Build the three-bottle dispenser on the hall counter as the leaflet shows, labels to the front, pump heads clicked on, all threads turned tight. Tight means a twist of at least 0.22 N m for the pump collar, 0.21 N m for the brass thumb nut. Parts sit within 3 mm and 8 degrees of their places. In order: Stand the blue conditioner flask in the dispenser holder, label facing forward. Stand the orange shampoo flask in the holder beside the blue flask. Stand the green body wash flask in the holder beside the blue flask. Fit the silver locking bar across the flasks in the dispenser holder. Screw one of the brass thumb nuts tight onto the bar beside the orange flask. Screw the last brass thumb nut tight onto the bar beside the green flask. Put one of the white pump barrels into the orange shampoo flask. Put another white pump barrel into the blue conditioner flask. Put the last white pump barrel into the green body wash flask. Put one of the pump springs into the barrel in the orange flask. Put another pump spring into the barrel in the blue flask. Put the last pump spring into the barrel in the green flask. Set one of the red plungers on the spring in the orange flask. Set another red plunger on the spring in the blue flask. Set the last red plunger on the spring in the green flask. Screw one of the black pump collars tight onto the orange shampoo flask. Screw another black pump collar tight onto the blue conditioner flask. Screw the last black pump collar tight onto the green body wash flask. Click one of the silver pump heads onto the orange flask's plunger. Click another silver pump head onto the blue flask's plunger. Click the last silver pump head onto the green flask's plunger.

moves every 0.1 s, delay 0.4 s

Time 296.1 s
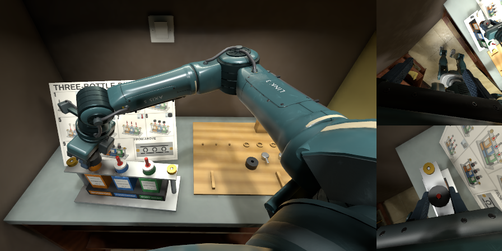C541 R431598326458590512527500596042e526541342 L405504255500600500582501557110e403479185 E465541

hold
R499503498
R498503498
R497503499
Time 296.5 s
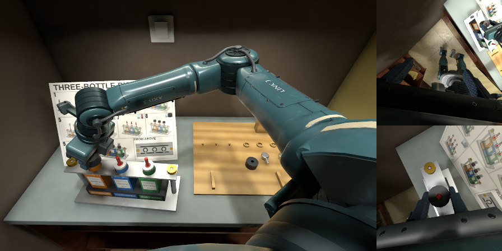C541 R431598325459590512528500596042e525541342 L405504255500600500582501557110e403479185 E465541

R498504500
R498503501
hold
R500503500
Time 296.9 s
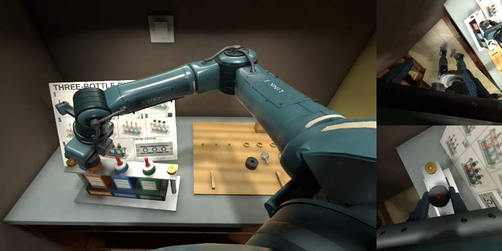C541 R431598325459590512528500596042e525541341 L405504255500600500582501557110e403479185 E465541

R501503501
R501503501499502500500
hold
R501504500500500499500
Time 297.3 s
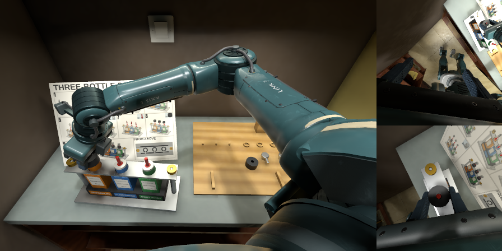C541 R430598325459590512527500596042e524541341 L405504255500600500582501557110e403479185 E465541

R501504500500497499500
R501503501500497499500
R501503501500499499500
R500504501500503499500
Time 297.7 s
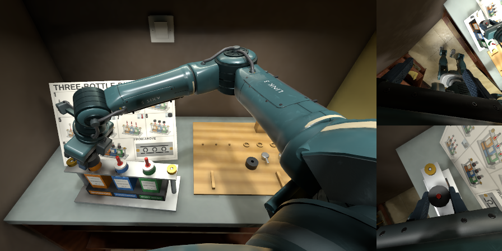C541 R430598326459590512529501596042e525541341 L405504255500600500582501557110e403479185 E465541

R501504500
hold
R501503500500498499500
R500503501500496499500
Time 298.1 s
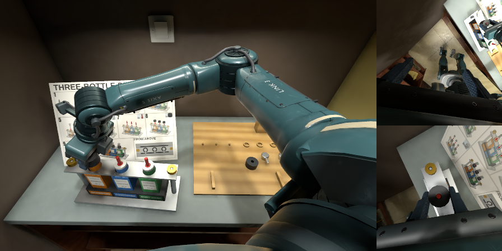C541 R430598326458590511526500596042e525541342 L405504255500600500582501557110e403479185 E465541

R500504500499498499500
R500503500499502499500
R501503500500504499500
R500504500
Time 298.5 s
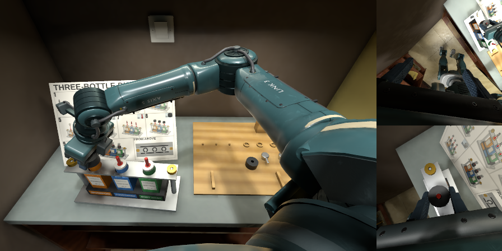C541 R430598326458590512527500596042e525541342 L405504255500600500582501557110e403479185 E465541

R499504500500499499500
R500503501500496499500
hold
R501504501499501499500
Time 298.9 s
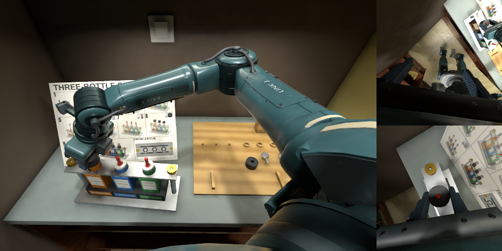C541 R430598326459590512529500596042e525541341 L405504255500600500582501557110e403479185 E465541

R501504501499504499500
R501503501500503499500
R502503501500500499500
R502504501500497499500
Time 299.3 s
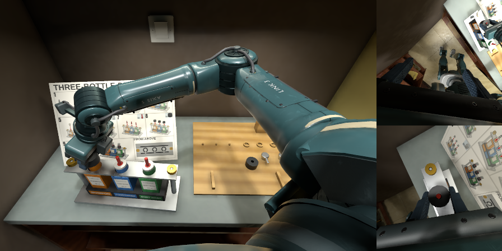C541 R430598326458590511526500597042e525541342 L405504255500600500582501557110e403479185 E465541

R501504501500497499500
R501504500500500499500
R502503500500503499500
R502504499500503499500
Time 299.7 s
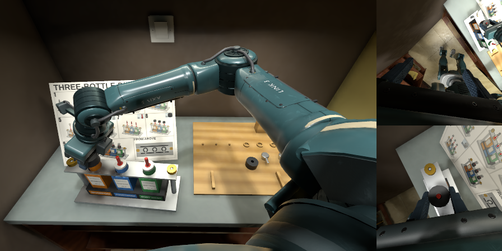C541 R430598326458590511528501596042e526541342 L405504255500600500582501557110e403479186 E465541

R501504499500501498500
R500504499500497498500
hold
R500503499
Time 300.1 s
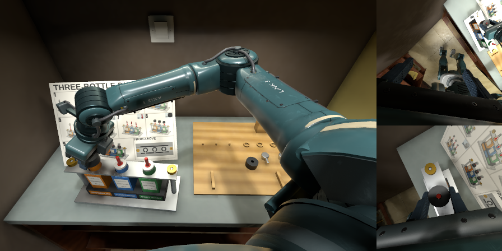C541 R431598326458590511528501596042e526541342 L405504255500600500582501557110e403479185 E465541

R499503499499502499500
R499504499500503499500
R499504500
R500503501500498499500
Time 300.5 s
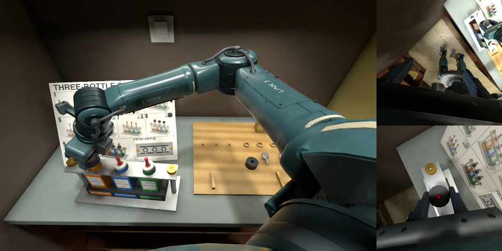C541 R430598326458590511526500596042e525541341 L405504255500600500582501557110e403479185 E465541

R500503501499496499500
R501504502
R501504502500502500500
R501503502500504499500
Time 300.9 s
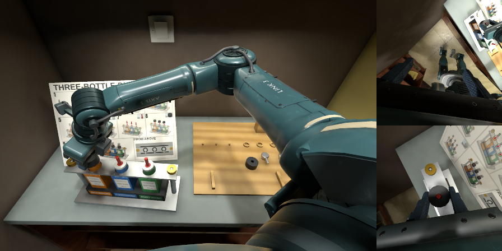C541 R430598325459590513529500596042e524541341 L405504255500600500582501557110e403479185 E465541

R502503501
R502503502500499499500
R502504502500497499500
R502504501
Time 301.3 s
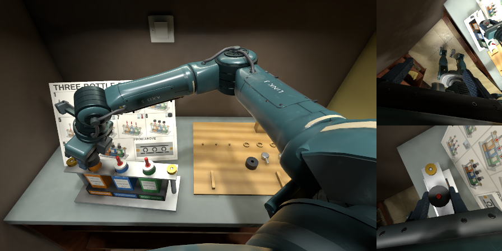C541 R430598326458590512528500596042e525541342 L405504255500600500582501557110e403479186 E465541

R503504500500501499500
R503504500500504499500
R502504499
R502503499500500499500
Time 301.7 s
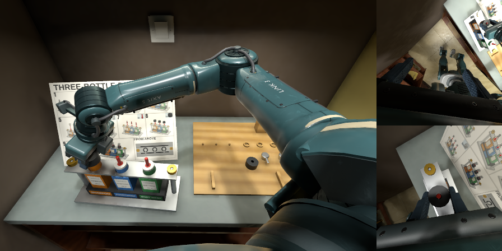C541 R430598326458590511526500597042e526541342 L405504255500600500582501557110e403479186 E465541

R501504498500497499500
R501504498499496499500
R500503498499499498500
R499504499499503498500
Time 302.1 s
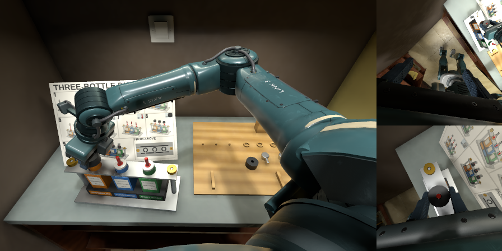C541 R431598326458590512529500596042e526541342 L405504255500600500582501557110e403479185 E465541

R499504498500504499500
R499504499500501499500
R499503499500497499500
R498503499499496499500
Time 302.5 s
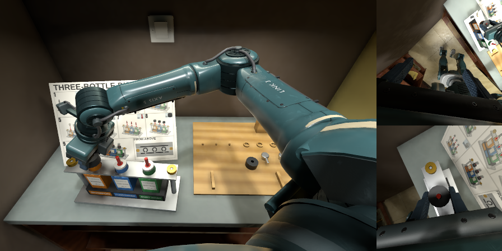C541 R431598325458590511526500596042e526541342 L405504255500600500582501557110e403479185 E465541

R498503500
R498503500499502500500
R499503500500504500500
R499504501500502499500
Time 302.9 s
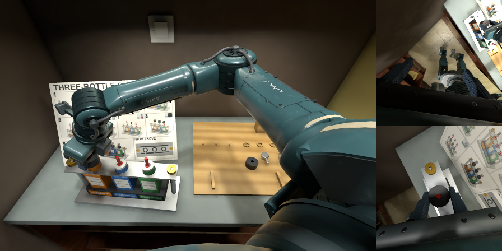C541 R430598325459590512528500596042e525541341 L405504255499600500582501557110e403479185 E465541

R500503501500498499500
R500503502500496499500
R501504502
R501503503499501500500
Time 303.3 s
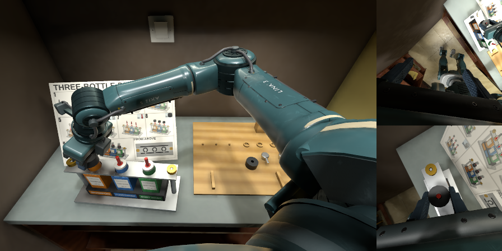C541 R430598325459590513529500596042e524541341 L405504255500600500582501557110e403479185 E465541

R502503503499504500500
R502504503500503499500
R501504502500500499500
R502504502500497499500
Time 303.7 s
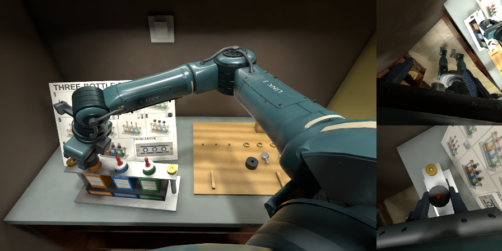C541 R430598326459590511526500597042e525541341 L405504255500600500582501557110e403479186 E465541

hold
R503504501500500499500
R503503501500504498500
R503504501
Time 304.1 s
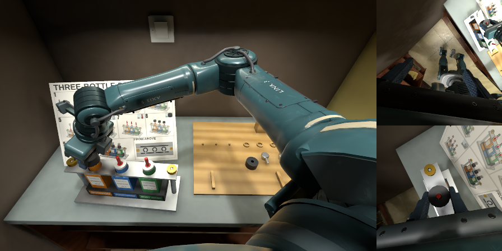C541 R430598326458590512528501596042e525541342 L405504255500600500582501557110e403479186 E465541

R503504500500500499500
R503504500500497499500
R503504500500497499500
R502504499500500498500
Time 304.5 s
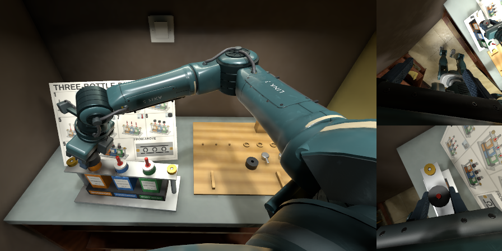C541 R431598326459590512529501596042e526541342 L405504255500600500582501557110e403479186 E465541

R501504499500503498500
R501504498500503499500
R501503498500501499500
R501504498500498499500
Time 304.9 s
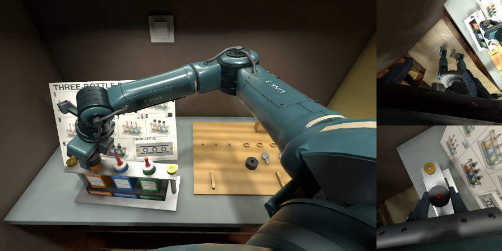C541 R431598326458590511526501597042e526541342 L405504255500600500582501557110e403479185 E465541

R500504498499496499500
R500504498499498499500
R499503499499502499500
R499503499500504499500
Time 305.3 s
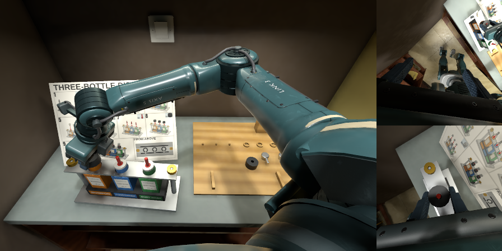C541 R431598325458590512529500596042e526541342 L405504255500600500582501557110e403479185 E465541

R499504500500502499500
R498504500500498499500
R498503499499496499500
R498503499
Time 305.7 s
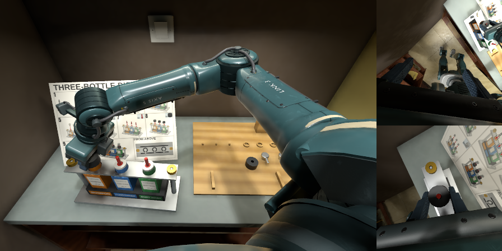C541 R431598325458590512528501596042e525541341 L405504255500600500582501557110e403479185 E465541

R499503500500501499500
R499504500500503499500
R499501501500503500500
R500501501
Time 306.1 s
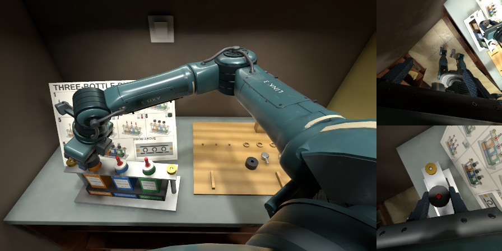C541 R430598325459590511526500596042e525541341 L405504255499600499582501557110e403479185 E465541

hold
R501503500
R500503500
R500503500
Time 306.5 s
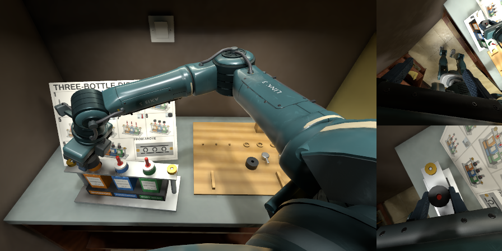C541 R430599325460591512529500596042e524541341 L405504255500600499582501557110e403479185 E465541

R500504500
R500505500
hold
hold
